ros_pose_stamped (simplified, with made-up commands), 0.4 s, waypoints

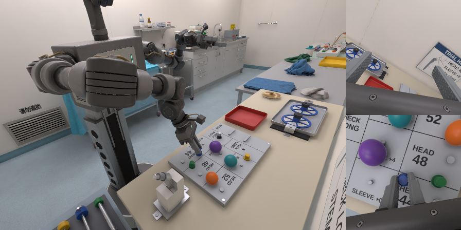R 542 -48 38, 45 11 -89, 25 -97 0, 17. L 451 453 376, 98 -20 -7, -16 -92 35, 110. Base. Camera 734 -503 489, -48 72 -50, 85 52 -7
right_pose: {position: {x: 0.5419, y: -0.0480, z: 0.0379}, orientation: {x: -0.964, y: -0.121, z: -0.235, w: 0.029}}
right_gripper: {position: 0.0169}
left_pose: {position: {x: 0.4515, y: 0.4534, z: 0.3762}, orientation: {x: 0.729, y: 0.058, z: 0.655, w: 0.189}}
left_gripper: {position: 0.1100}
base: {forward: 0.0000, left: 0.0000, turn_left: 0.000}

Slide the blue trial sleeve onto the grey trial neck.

right_pose: {position: {x: 0.5383, y: -0.0855, z: 0.0923}, orientation: {x: -0.972, y: -0.029, z: -0.224, w: 0.070}}
right_gripper: {position: 0.0004}
left_pose: {position: {x: 0.4510, y: 0.4534, z: 0.3764}, orientation: {x: 0.729, y: 0.057, z: 0.655, w: 0.189}}
